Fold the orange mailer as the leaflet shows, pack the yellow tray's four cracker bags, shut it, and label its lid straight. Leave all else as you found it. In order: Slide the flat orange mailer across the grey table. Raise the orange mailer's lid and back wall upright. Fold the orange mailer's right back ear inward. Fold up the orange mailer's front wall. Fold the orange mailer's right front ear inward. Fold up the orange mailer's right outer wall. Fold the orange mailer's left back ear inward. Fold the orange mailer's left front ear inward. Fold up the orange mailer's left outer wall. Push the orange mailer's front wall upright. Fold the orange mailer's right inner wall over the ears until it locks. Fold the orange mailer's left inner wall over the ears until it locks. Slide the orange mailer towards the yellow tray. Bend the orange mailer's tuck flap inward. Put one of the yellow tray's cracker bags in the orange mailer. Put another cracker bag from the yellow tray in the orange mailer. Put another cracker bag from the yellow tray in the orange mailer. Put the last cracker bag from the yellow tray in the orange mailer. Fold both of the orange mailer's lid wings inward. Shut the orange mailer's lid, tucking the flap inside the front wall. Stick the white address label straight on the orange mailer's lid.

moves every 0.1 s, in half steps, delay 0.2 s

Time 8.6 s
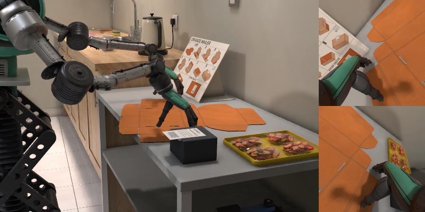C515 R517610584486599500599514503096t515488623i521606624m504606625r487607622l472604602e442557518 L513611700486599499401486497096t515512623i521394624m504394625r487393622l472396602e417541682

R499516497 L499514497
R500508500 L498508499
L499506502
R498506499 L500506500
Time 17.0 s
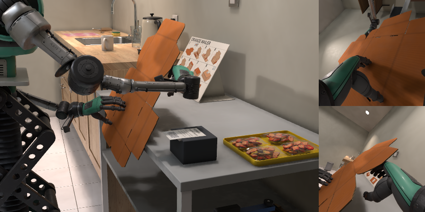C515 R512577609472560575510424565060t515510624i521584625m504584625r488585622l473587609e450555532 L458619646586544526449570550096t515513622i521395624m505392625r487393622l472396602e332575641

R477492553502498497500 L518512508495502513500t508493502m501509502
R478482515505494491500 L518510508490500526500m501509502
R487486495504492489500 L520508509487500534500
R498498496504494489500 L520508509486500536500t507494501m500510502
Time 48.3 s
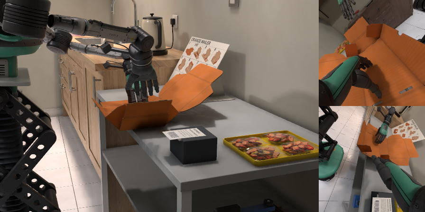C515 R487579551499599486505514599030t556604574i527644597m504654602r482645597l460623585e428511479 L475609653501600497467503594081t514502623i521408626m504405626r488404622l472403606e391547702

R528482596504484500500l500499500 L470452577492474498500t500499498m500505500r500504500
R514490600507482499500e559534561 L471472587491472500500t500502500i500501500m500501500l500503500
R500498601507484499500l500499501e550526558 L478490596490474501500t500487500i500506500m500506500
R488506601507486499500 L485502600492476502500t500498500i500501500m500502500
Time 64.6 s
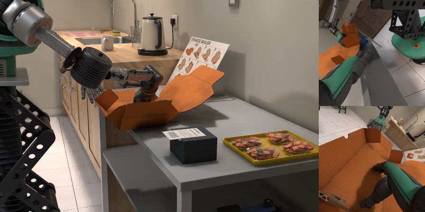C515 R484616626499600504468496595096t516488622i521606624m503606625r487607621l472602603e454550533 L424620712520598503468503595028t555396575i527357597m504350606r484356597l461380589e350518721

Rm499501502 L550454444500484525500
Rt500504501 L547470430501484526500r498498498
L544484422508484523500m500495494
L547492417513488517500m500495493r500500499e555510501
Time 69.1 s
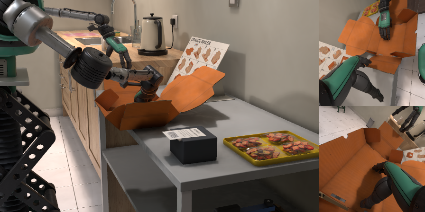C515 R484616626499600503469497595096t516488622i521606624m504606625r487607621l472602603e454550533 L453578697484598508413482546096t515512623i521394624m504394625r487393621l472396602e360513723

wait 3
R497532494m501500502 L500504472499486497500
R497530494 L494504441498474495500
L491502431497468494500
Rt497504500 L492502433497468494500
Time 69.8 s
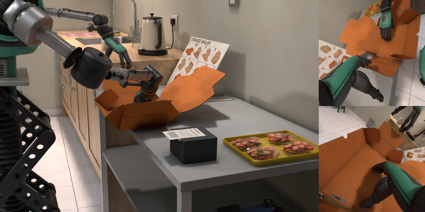C515 R484616626499600503470497595096t516488622i521606624m504606625r487607621l472602603e454550533 L453578692485599507410484540096t515512623i521394624m504394625r487393621l472396602e359513723

L493506436497468494500
Rm501499502 L497506436498468495500
L497508436498468495500
Rm501498502 L498510435499468493500
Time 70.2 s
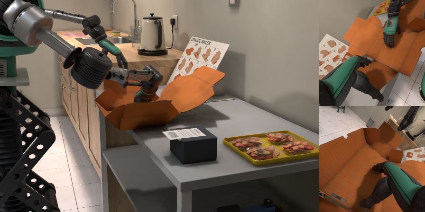C515 R484616626499600503470497595096t515489622i521606624m504607625r487607621l472602603e454550532 L450579678490599502402489518096t515512623i521394624m504394625r487393621l472396602e358514723

L500518427499470493500
L502530420498474495500e570534487
L503542419500476496500e577544482
L504552424500476496500e579554471
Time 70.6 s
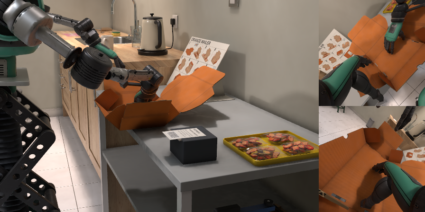C515 R484616626499600503470496595096t515489622i521606624m504607626r487607621l472602603e454550532 L449581662494600500400494495096t515512623i521394624m504394625r487393621l472395602e366518722

Rm501497501 L503564437500474496500e568560465
L502574455500474496500e551562462
L507586476499482502500e531550469
L514586496497494510500e516532479
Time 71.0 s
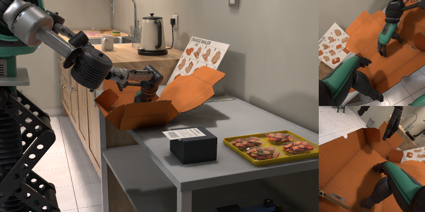C515 R484616626499600503470496595096t516489622i521606624m504607625r487607621l472602603e454549532 L449593646498600500403498476096t515512623i521394624m504394625r487393621l472395602e382529716

L534556513494500519500e520508489
Rt496504501 L551522520492500526500
Rm501496502 L558504519490500529500
L552506518488500533500
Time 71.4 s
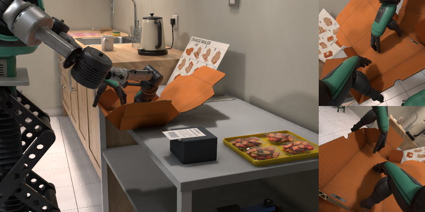C515 R484616626499600503470497595096t515489622i521606624m504607625r487607621l472602603e454549533 L453608645488599497405488472096t515516622i521394624m504394625r487393621l472395602e388537710

L538512515487500534500t500490504
L525516509489500535500t500489504
L513522505490500534500t501488504
L505526503489500531500t501486505
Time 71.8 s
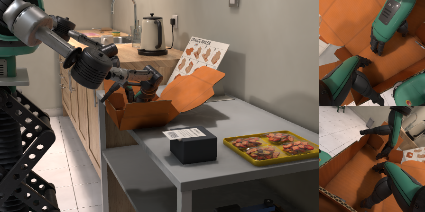C515 R484616626499600503470497595096t515488622i521606624m504606625r487607621l472602603e454550532 L461608648464593489411462474096t515519620i521394624m504394625r487393621l472395602e396535707

Rt497504500 L501522503494500519500t502486504
Lt502488504
Lt502487504m500498502
Rt498504501 Lt502487504m500497502
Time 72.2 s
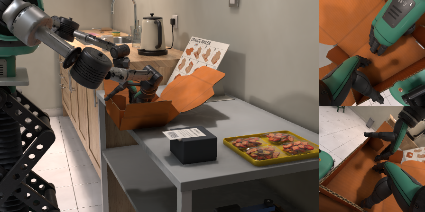C515 R484616626499600503470497595096t514488622i521606624m503607625r487607621l472602603e454550533 L462609648451586485418448476096t514515622i521394624m504395624r487393621l472395602e401536703

Rm502496502
Rm503496502 Lt502485504m501497502
Lt502484505m501496502
Rt499504501 Lt502484505
Lt502484504
Lt503483505m501496501
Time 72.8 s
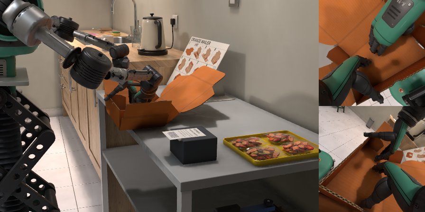C515 R484616626499600503470496595096t515488622i521606624m503606625r487607621l472602603e454550533 L462609648451586485417449475096t514514622i521394624m504395625r487393621l472395602e401536703

Lt503481505m501495501
Lt503480506
Lt503480506
Rm503496502 Lt503479506
hold
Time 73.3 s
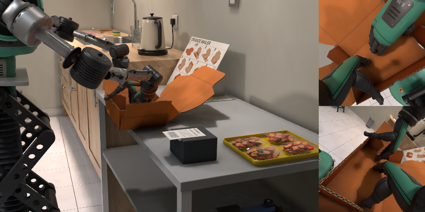C515 R484616626499600503470497595096t515488622i521606624m504607625r487607621l472602603e454550533 L462608648451586485418449475096t514516621i521394624m504394626r487393621l472395602e401535703

Lt503482504m502495500
R498524495t499510503i500494501m502495501r500497500l500485506
R504490489t500516503i500488501m501491500r500492500 L495528502
R512446484t501519502i500485501m501487500r500488500 L495528502
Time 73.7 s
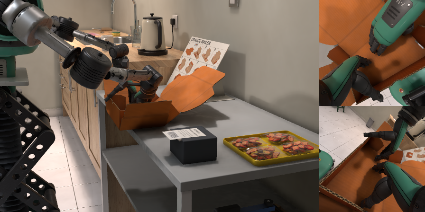C515 R484616626499600503470497595096t515488622i521606624m504607625r487607621l472602603e454550533 L462609648452586486417450475096t515512623i521394624m504394626r487393621l472395602e401535703

R518406485499500502500i500487500m500489499r500488500e520458470
R514394480502500501500t500507499i500495500m499489500r500488500 Lm501493500
R512396479503502502500t500502500i500495500m500490500r500495500
R513400477502502504500t500502500i500496500m500495500r500495500l500498500 Lt502483504m501493500
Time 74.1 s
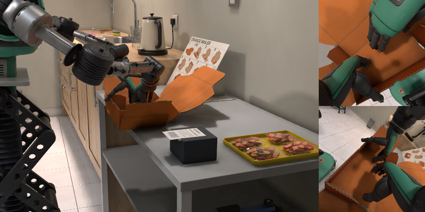C515 R485605623499600502469498595071t515507625i521590625m504595625r487595621l472588609e456545528 L462609648452586486417450475096t515513622i521394624m504395625r487393621l472395602e401536703

R515412465506502506500i500496500m500495500r500495500 Lt502483504m501493500
R521426447510502506500t500506500m500499500
R527456424513502505500t500501500m500499500r500499500 Lm501492500
R531482405515500506500t500504500i500497500m500499500r500499500e469482429
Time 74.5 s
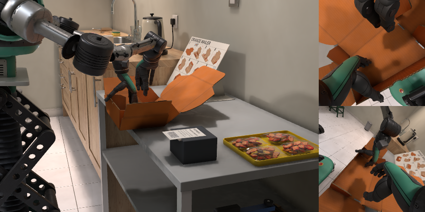C515 R487582616498600505471494595061t515509624i521584625m504586625r487587621l472586609e457537520 L462609648452586485417450475096t515513622i521394624m504395625r487393621l472395602e401536703

R534498395515500506500t500498500i500499500e465482432 Lt502483504m501491501
R534500395513500505500 Lt502484504
R533504397514500508500i500501500 Lt502485504
R535508398516500509500 Lt502486504
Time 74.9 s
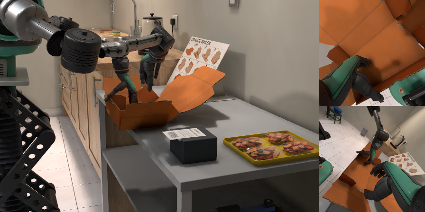C515 R492575597495598517472483594056t515513625i521582625m504584625r487584621l472586609e451533505 L462609648452586486417449475096t515513623i521394624m504395625r487393621l472395602e401535703

R535524402521500507500 Lm501490500
R531544414527500509500
R522574441526500510500 Lt502485504
R512596475525500509500e507544529 Lm502489499
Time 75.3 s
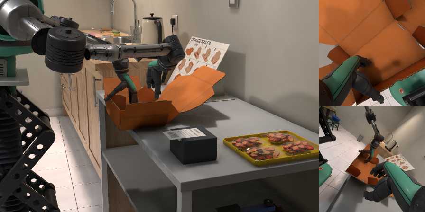C515 R498577575490595530473468591058t515511625i521583625m504584625r487584621l472586609e444532496 L462609648452586486417450475096t515515622i521394624m504395626r487393621l472395602e401535703

R502602513521500507500 Lt502485504
R493594540518500505500 Lt502485504m502488498
R484554565515500506500
R479510582515500506500
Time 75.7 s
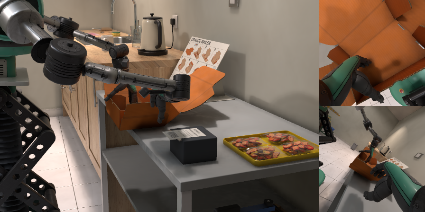C515 R500594569485586548476449583058t515511625i521583625m504584625r487584621l472586609e443541501 L462609648452586486417450475096t515514622i521394624m504395626r487393621l472395602e401535703

R475480592516500504500 Lm502487498
R477472593516500504500e498514515
R481476581513500505500e501512514
R486484566511500504500e500512516 Lt502486503
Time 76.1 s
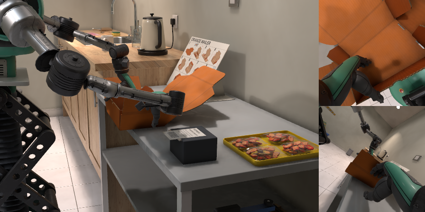C515 R495599585481579559478438576058t515511625i521583625m504584625r487584621l472586609e443549507 L462609648452586486417450475096t515514622i521394624m504395625r487393621l472395602e401535703

R486492557
R488492553t500498500i500502500m500503500r500502500l500502500 Lm501487499
R488498553494500499500t500497500i500506500m500504500r500503500l500503500 Lt502488503m501486499
R490504550486500497500t500497500i500508500m500505500 Lt502489503
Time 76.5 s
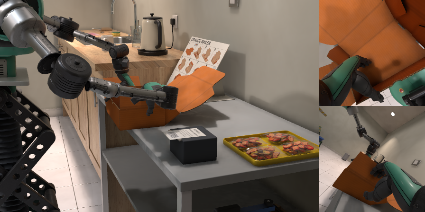C515 R491594600480573565479432570057t515511625i521581625m504583625r487584621l472586609e443551511 L462609648452586486417449475096t515513622i521394624m504395625r487393621l472395602e401535703

R496508539476500493500i500507500m500505501 Lt502491502
R501510531471500490500t500501500i500503500m500502501r500499500l501499500 Lt502492502
R502512524470500492500t500501500i500498500 Lt502493502m502485498
R502514522470500492500i500497500 Lt501494501
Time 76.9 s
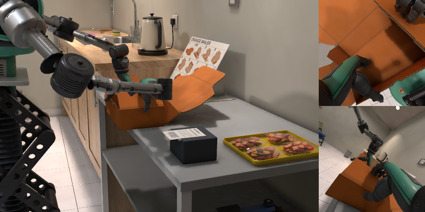C515 R488594610482580557477440577064t515508625i521588625m504586625r487587621l472589609e445551513 L462609648452587486417450475096t515513622i521394624m504395625r487393621l472395602e401535703

R503512515481500494500i500497500m499501501e518482505 Lt501495501m502484498
hold
Rm499501500r500498500l500499500
Rt500505500i500497500m500498500r500494500l500495500
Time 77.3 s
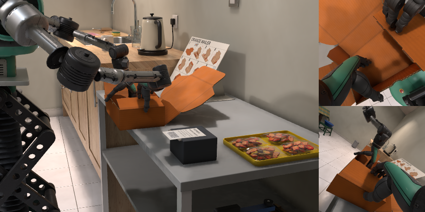C515 R488596613487590541474457587063t515508624i521586625m504586625r487586621l473587609e449547514 L462609648452587486417450475096t515512623i521394624m504395625r487393621l472395602e401535703

Rt500508500i500496500 Lm501483498
Rm500497500
Rt500508500i500497500m500496500r500498500l500498500
Rt500506500i500499500 Lm501482497
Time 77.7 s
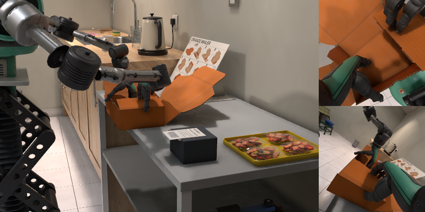C515 R488596613487591541474457587061t515509624i521583625m504586626r487581621l473583609e449546514 L462609648452587486417450475096t515512622i521394624m504395625r487393621l472395602e401535703

Rt500504500i500501500m500497500
Rt500503500
Rt500502500 Lm502481496
Rt500502500i500501500m500498500
Rt500502500i500501500
Rt500502500m500499500 Lm501480496
Ri500501500
Rt500501500 L495516502
L493476501m501480495e504484505
L494432503496504511500
